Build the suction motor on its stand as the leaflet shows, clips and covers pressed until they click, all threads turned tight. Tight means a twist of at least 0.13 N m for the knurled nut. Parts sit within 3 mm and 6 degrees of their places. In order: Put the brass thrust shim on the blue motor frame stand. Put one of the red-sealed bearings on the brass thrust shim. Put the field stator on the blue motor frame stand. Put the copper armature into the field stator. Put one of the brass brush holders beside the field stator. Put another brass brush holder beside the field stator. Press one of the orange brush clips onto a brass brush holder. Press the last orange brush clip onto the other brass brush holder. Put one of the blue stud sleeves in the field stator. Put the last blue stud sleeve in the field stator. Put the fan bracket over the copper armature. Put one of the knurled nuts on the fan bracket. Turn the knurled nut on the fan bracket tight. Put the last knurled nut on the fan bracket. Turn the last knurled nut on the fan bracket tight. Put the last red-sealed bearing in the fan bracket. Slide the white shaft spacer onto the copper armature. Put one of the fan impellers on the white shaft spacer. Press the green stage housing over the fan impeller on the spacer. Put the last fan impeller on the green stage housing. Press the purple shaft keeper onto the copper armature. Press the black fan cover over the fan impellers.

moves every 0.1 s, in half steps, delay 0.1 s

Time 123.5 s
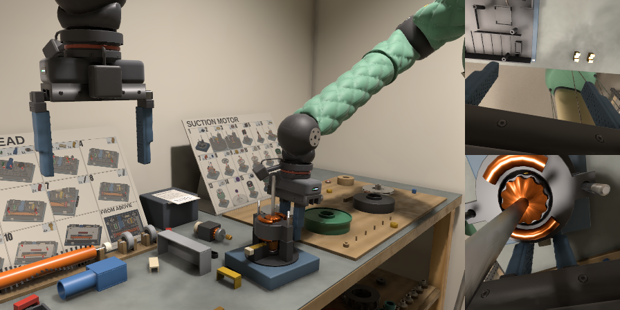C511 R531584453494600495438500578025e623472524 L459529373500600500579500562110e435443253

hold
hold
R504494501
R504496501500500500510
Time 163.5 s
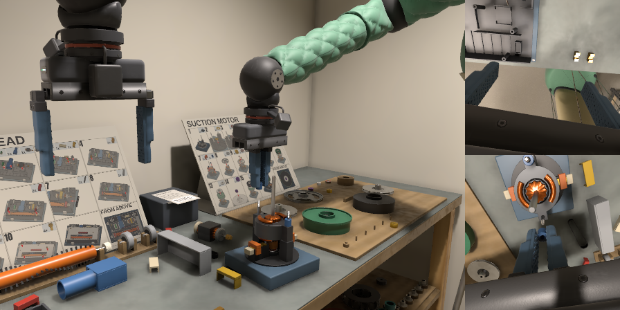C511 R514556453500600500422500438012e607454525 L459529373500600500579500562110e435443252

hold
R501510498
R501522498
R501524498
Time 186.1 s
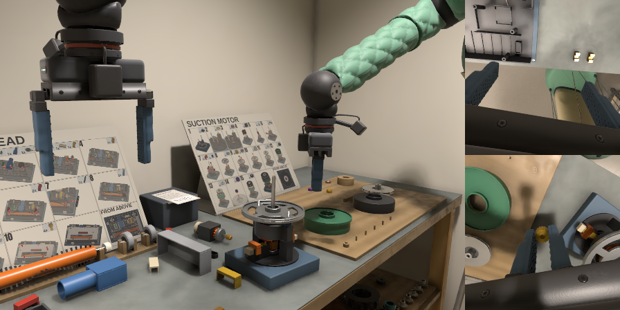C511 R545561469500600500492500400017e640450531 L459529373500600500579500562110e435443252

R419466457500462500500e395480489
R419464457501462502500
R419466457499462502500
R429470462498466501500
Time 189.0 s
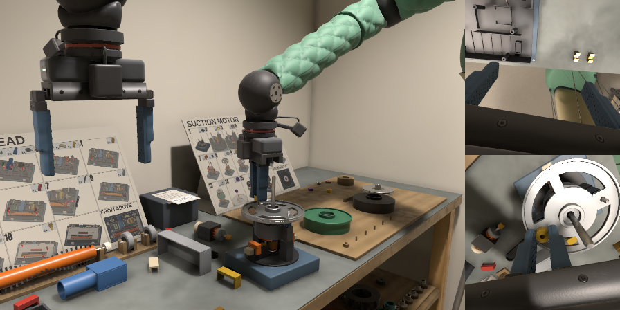C511 R514563453501600500540499409017e602451524 L459529373500600500579500562110e435443252

R502510499
R502506499
hold
hold
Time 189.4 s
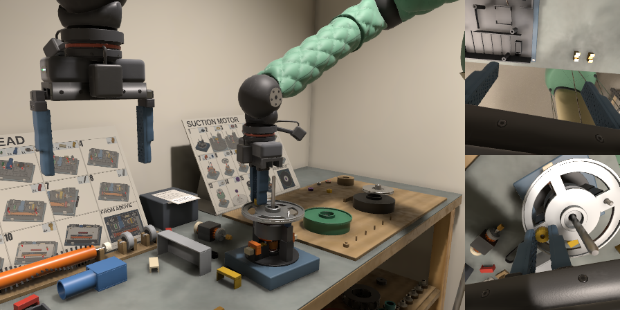C511 R514564453501600500540500409017e602452523 L459529373500600500579500562110e435443252

R502500499500546500500e499518496
R502500499500590500500
R502500499502610501500
R502500499502612501500
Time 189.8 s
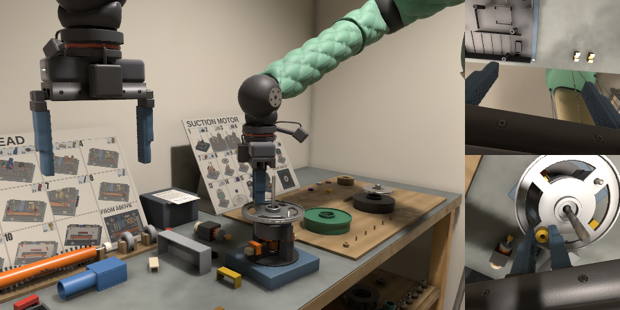C511 R514564453501600500500500400017e604455524 L459529373500600500579500562110e435443253

R502500499501614502500e517546495
R502500499501614502500
R502500499500612500500
R502500499500614500500
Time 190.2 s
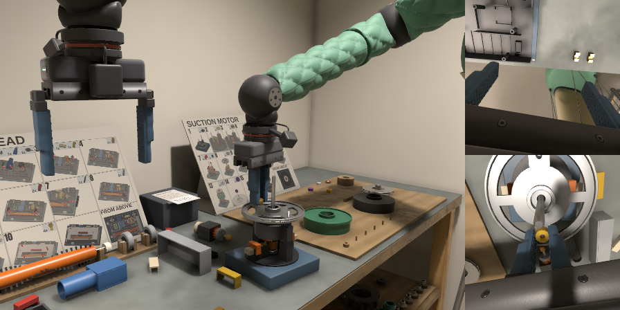C511 R514564453501600500427501432017e609464523 L459529373500600500579500562110e435443252

R501500498502614499500
R502500499502614499500
R501500498501614502500e517550487
R502500499501614502500
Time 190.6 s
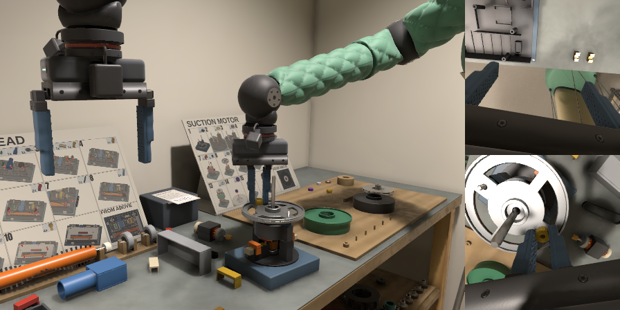C511 R514565453501600500400501506017e614475521 L459529373500600500579500562110e435443253

R502500499500614500500
R502500499500612500500
R501500498501616502500e513552480
R501500498501614502500
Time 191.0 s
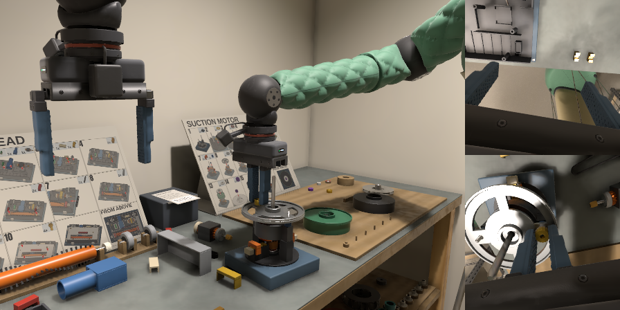C511 R514565453501600500436501577017e619486519 L459529372500600500579500562110e435443252

R502500499500614500500
R502500499500616500500
R502500499500614500500e511554472
R502500499501616502500
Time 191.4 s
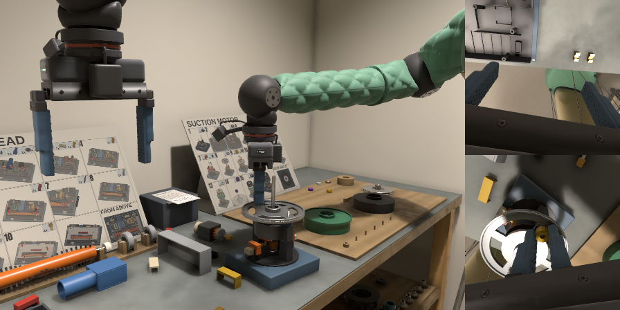C511 R514565453501600500513500599017e623496514 L459529373500600500579500562110e435443252

R502500499502614501500
R502500499502614499500e510558464
R502500499500616500500
R502500499501612502500e509556460
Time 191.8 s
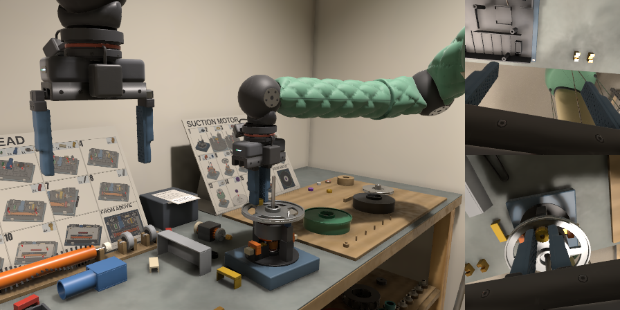C511 R514565453501600500581499558017e627508508 L459529372500600500579500562110e435443253

R502500499501614502500
R502500499501614502500
R502500499501616502500e504560449
R502500499500606500510
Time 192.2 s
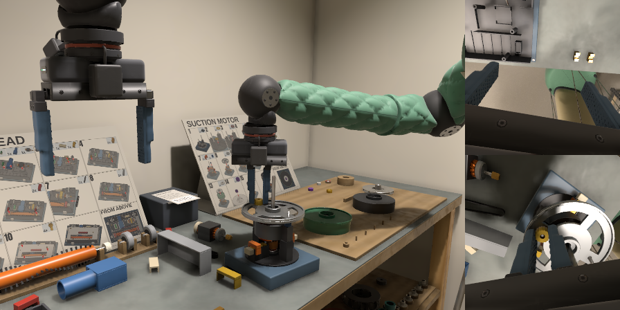C511 R514565453501600500598499480017e631520499 L459529373500600500579500562110e435443253

R502500499500570500509
hold
hold
R504496499500498500500
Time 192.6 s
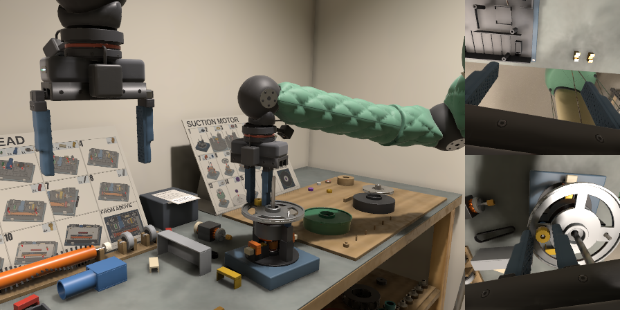C511 R514565453501600500582499443026e632527492 L459529373500600500579500562110e435443253

R504484499500484500500
R504474499500464500500
R502478499501432502500e480454539
R502490499500404500500e479442548
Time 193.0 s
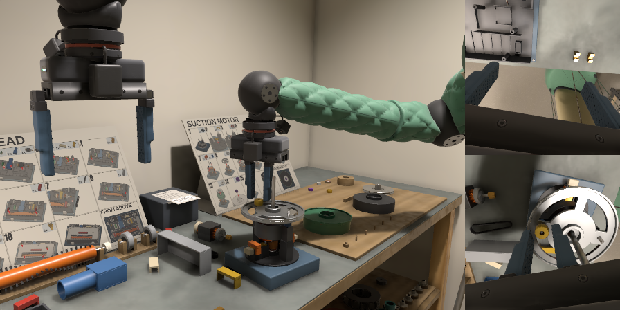C511 R514562453501600500591499459026e632525494 L459529373500600500579500562110e435443253

R502496501498390501500e479438548
R502496501498388501500
R502496501498388501500
R502496499500388500500e475442536
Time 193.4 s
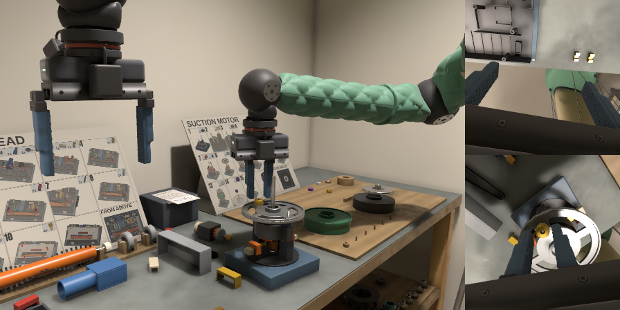C511 R514562453501600500593499536026e629513504 L459529373500600500579500562110e435443253

R504496499500388500500
R502496499498386499500
R504498499498386499500e473446529
R502498499498388501500
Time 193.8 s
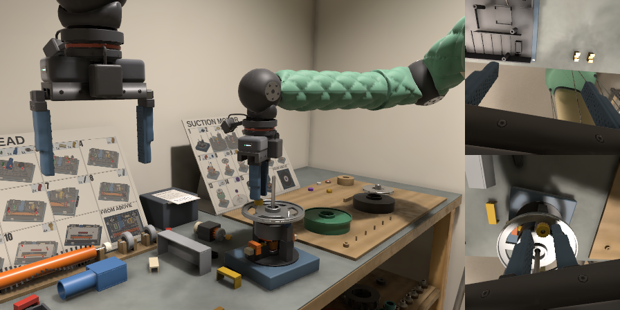C511 R514562453501600500536499593026e625501512 L459529372500600500579500562110e435443253

R502496501500388500500
R502496501500386500500
R504496499498388501500e472446519
R504496499498388499500
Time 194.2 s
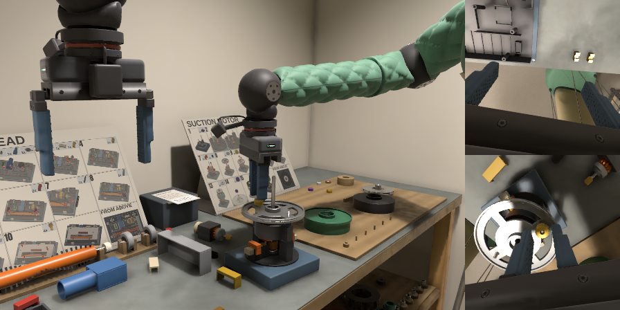C511 R514562453501600500457500590026e621490517 L459529373500600500579500562110e435443253

R502496499500386500500
R502498499500386500500
R504496499498388501500e470452511
R504496499498386501500
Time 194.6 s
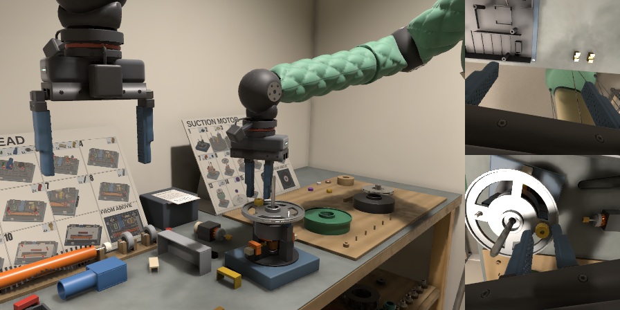C511 R514562453501600500404501529026e617480520 L459529373500600500579500562110e435443253

R504498499500388500500
R502498499500386500500
R502496499499388498500
R502496499498386501500e468452503
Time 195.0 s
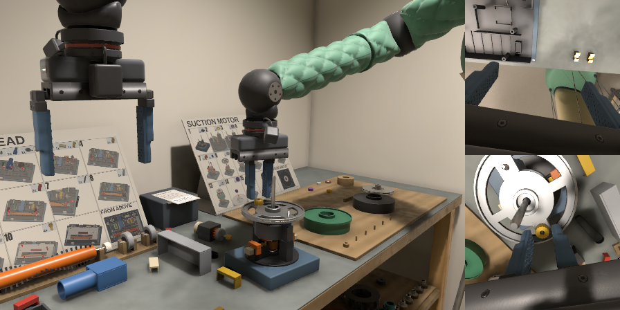C511 R514562453501600500413501450026e612470523 L459529373500600500579500562110e435443252

R504496499498386501500
R504496501500388500500
R504498499500390500500
R502498499498394501500
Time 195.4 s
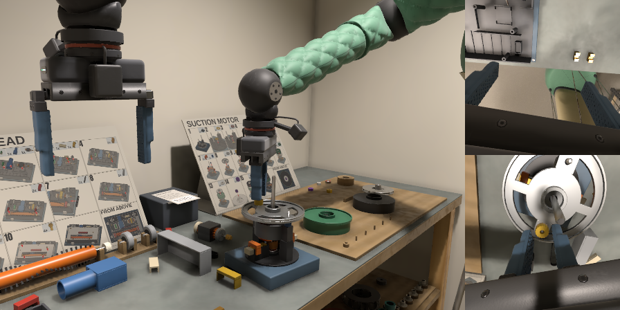C511 R514562453501600501478501402026e607460524 L459529373500600500579500562110e435443253

R504498499498434501500
R502496499500472500500
hold
hold
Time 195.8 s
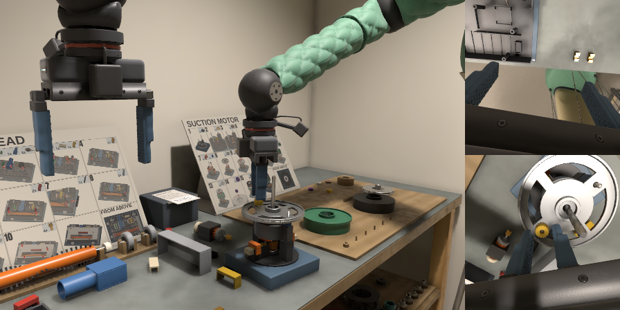C511 R514562453501600500519500402026e605455524 L459529373500600500579500562110e435443253

R504506501
R506514500
R506514500
R504510499
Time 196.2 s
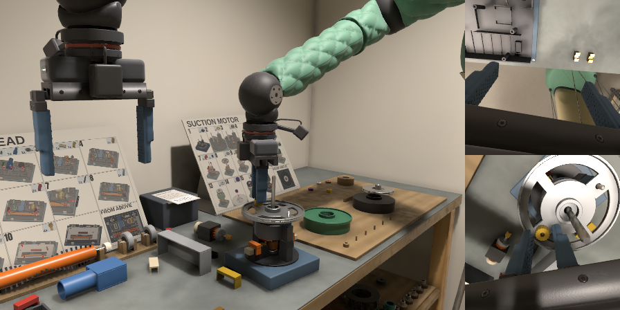C511 R514564453501600500518500402026e604456524 L459529373500600500579500562110e435443253

R502504499
hold
hold
R504498499500500500474
hold
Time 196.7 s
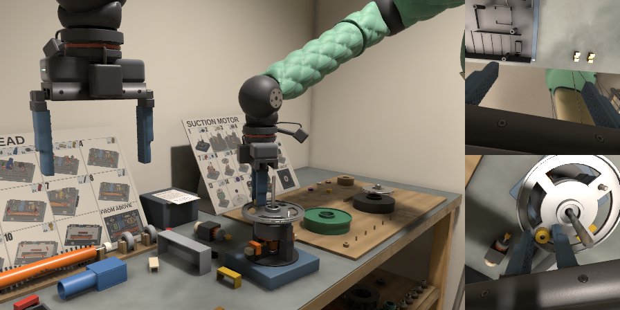C511 R514565453501600500518500402026e604457524 L459529373500600500579500562110e435443252

hold
R502496499
hold
hold
R502496499500524500500e495506497
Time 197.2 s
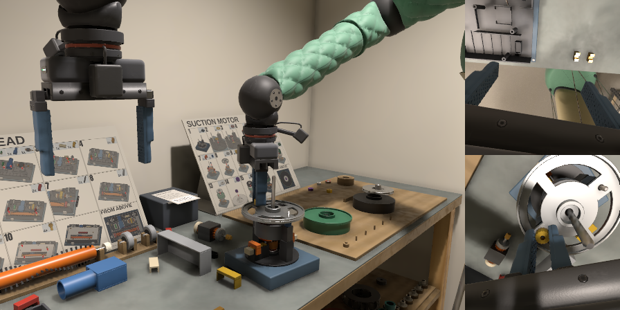C511 R514565453501600500518500402017e604457524 L459529373500600500579500562110e435443253

R502496499500566500500
R502496499501596502500
R502496499501606502500
R502496499500608500500
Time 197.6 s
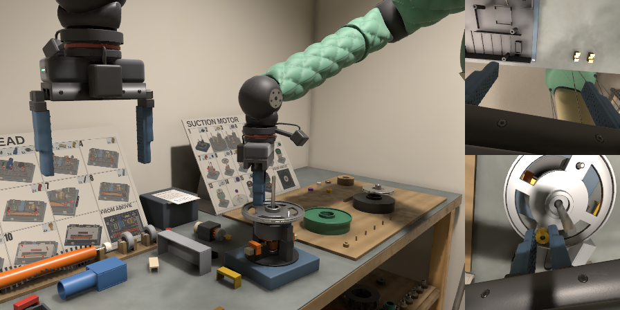C511 R514565453501600500469500405017e607461523 L459529373500600500579500562110e435443252

R502496499500610500500e514544492
R502496499502606501500
R502496499502610501500
R502496499500608500500
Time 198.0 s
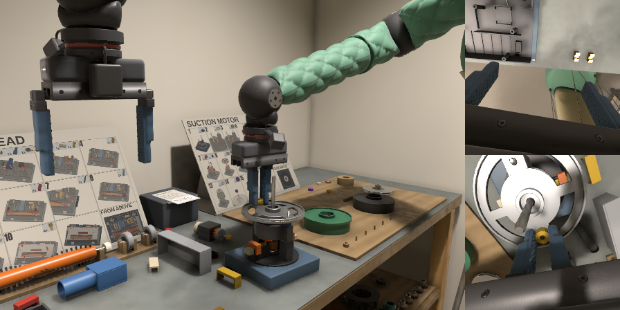C511 R514565453501600500410501456017e612470522 L459529373500600500579500562110e435443252

R504496501500608500500
R504496501500608500500e513544488
R504496501502608499500
R504496501502608499500
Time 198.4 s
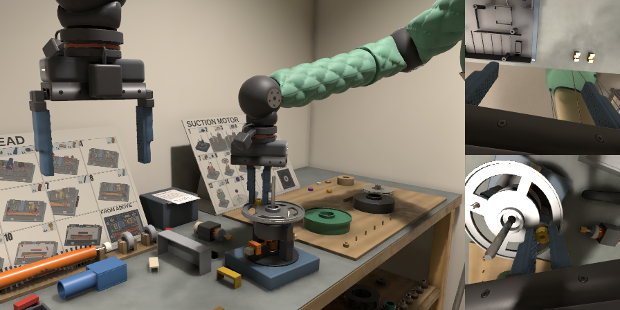C511 R514565453501600500405501531017e617480520 L459529372500600500579500562110e435443252

R504496499502610499500
R504496499500608500500e513548480
R504496499500608500500
R504496499500608500500
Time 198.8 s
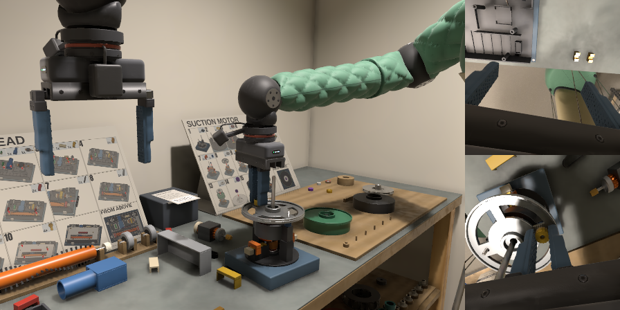C511 R514565453501600500456500590017e621490517 L459529373500600500579500562110e435443253

R504496499502608499500
R504496499502606499500e509548474
R504496499502608499500
R504496499500610500500
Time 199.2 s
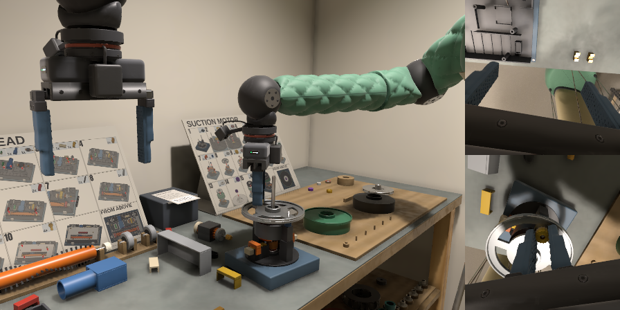C511 R514565453501600500532500595017e625501512 L459529373500600500579500562110e435443252

R504496499501608502500e509552468
R504496499502608501500
R504496499500608500500
R504496499500608500500e506554457
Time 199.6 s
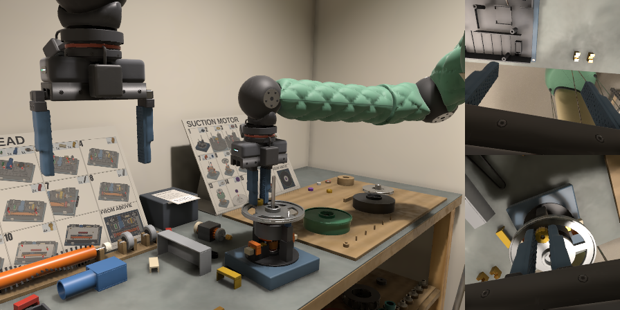C511 R514565453501600500590499544017e629512505 L459529372500600500579500562110e435443252

R504496499500610500500
R504496499502608499500
R504496499502608499500e502556449
R504496499501582502510
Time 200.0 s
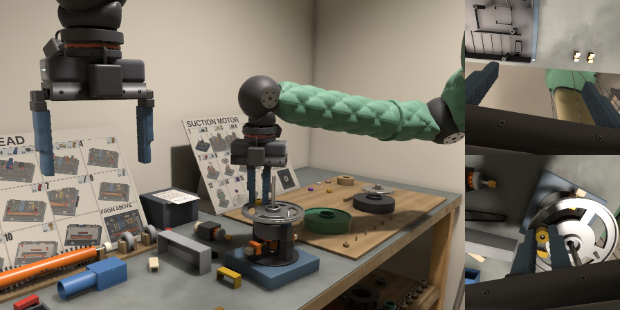C511 R514565453501600500594499467017e632524496 L459529372500600500579500562110e435443253

R504496499501542502509
R504496499500512500500
hold
R501492498500490500500
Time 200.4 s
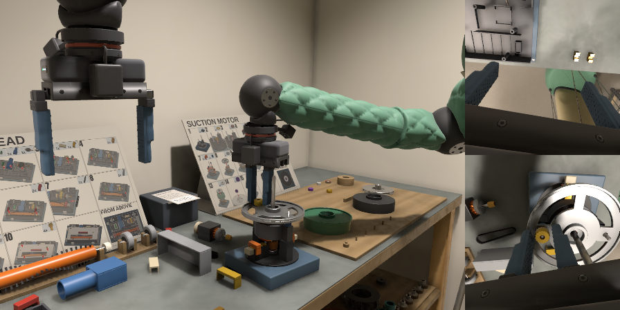C511 R515565453501600500581499441026e634529490 L459529373500600500579500562110e435443253

R501480498500474500500
R502476499500448500500
R502484501500418500500e480448547
R502494499500396500500e480438554
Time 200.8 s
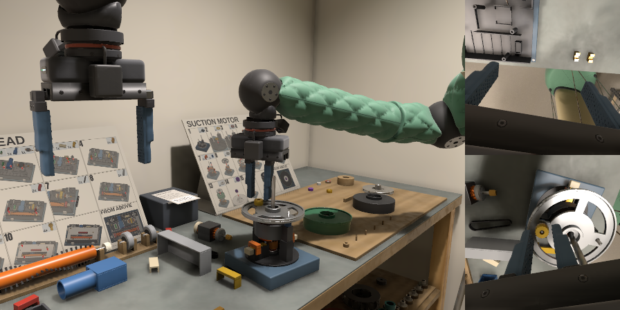C511 R514562453501600500594499465026e632526493 L459529373500600500579500562110e435443253

R502496499498386501500
R504498499498386499500
R504498501498388501500e479440542
R502496499498388501500
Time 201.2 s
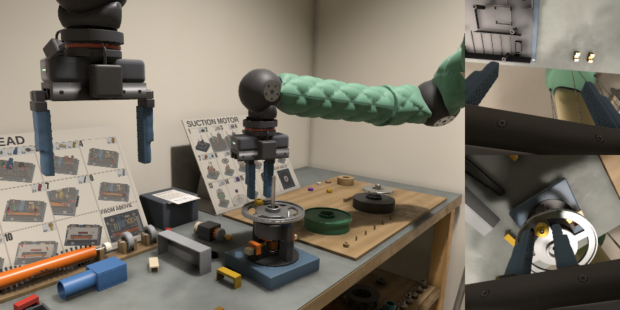C511 R514562453501600500589499545026e629514504 L459529373500600500579500562110e435443253

R502496499498390501500
R502496499500388500500
R504496499500386500500e473442531
R504496499499386498500
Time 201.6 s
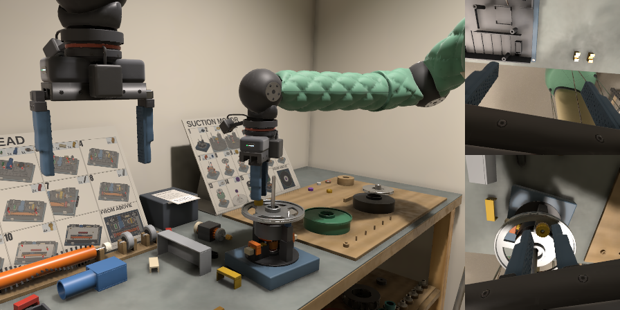C511 R514562453500600501528499596026e626502511 L459529373500600500579500562110e435443253

R504496501498388499500
R502496501498386501500
R502498501498386501500e475448520
R504498499500388500500
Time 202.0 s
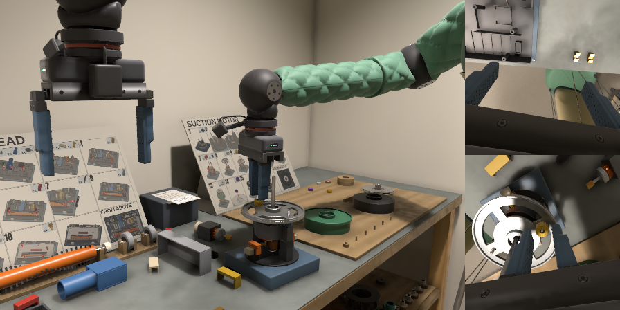C511 R514562453501600500449500586026e622491517 L459529373500600500579500562110e435443253

R504496499500390500500
R501496498500386500500
R502496499499386498500e468448513
R504498499498386499500
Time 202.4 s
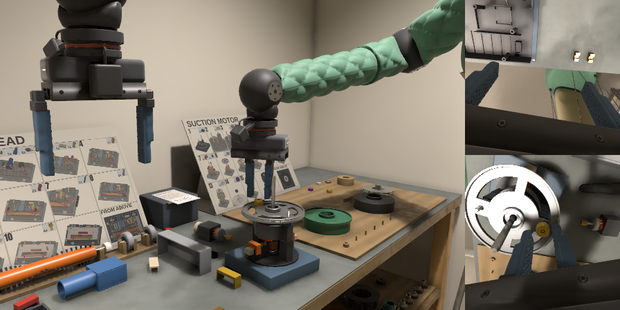C511 R514562453501600500402501522026e618480520 L459529373500600500579500562110e435443253

R502496499498386501500
R504498499498386501500
R502496499500388500500e469450507
R502496499500388500500
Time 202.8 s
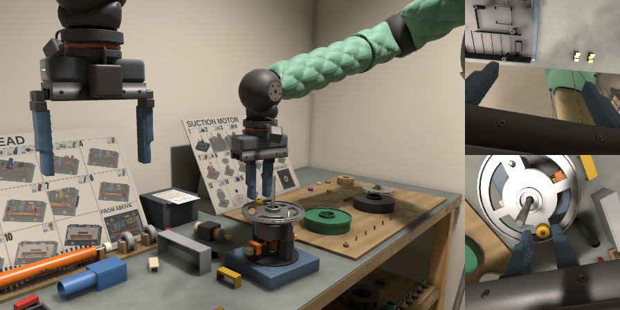C511 R514562453501600500418501443026e613470523 L459529373500600500579500562110e435443253

R502496499498386501500
R504498499498388501500
R504496501500388500500
R504496501500412500500
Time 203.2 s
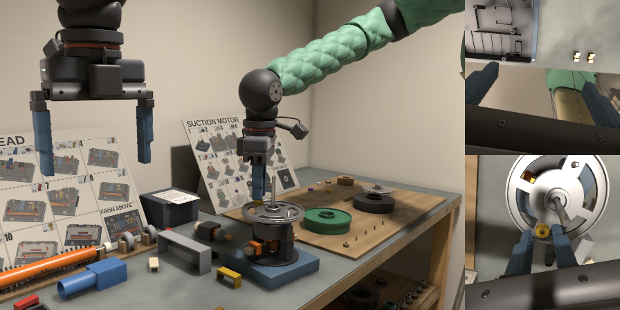C511 R514562453501600500486500401026e608460524 L459529373500600500579500562110e435443253

R504496499500454500500
hold
R502498499
hold
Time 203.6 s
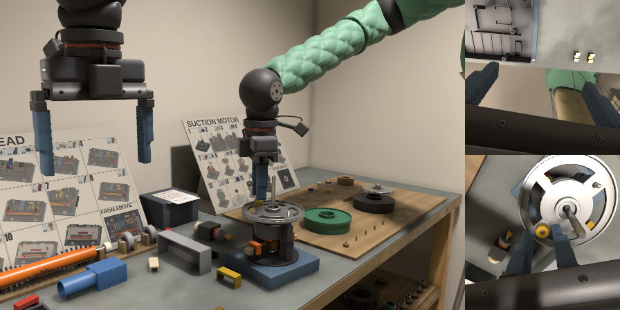C511 R514561453501600501516500401026e606456524 L459529373500600500579500562110e435443253

R502502499
R502510499
R504514499
R504512499
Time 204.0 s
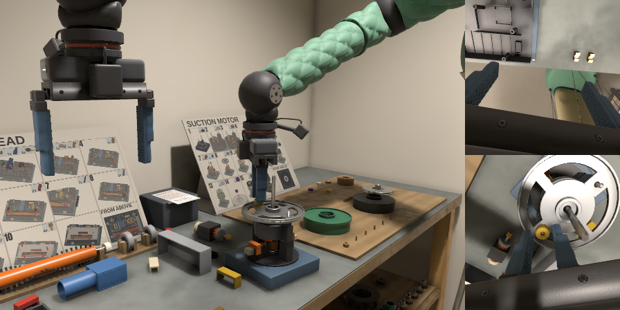C511 R514563453501600500516500401026e605457524 L459529373500600500579500562110e435443253

R502506499e491504496
Re489498497
hold
hold
